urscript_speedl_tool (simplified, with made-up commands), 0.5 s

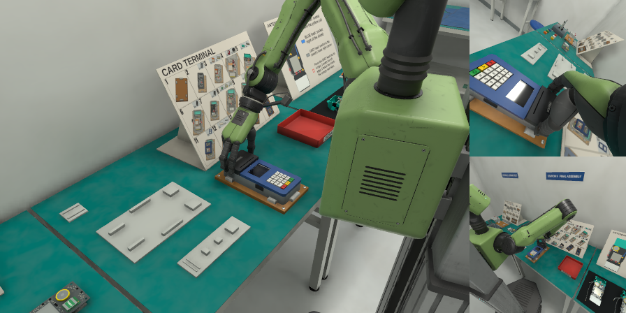R 16 574 809, -1 100 2, -62 1 -79, 78, tips 15 0 125, 23 94 126, 6 94 126, -10 43 55. Base. Camera 1443, 0 57 82, 100 0 0

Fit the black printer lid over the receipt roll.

speedl(in_tool([0.000, 0.000, 0.006, 0.00, 0.00, 0.00]), a=5)
rq_move(87)
set_thumb([0.000, 0.000, 0.000])
set_index([0.000, 0.000, 0.000])
set_middle([0.000, 0.000, 0.000])
set_ring([0.000, 0.000, 0.000])
set_base([0.000, 0.000, 0.000])
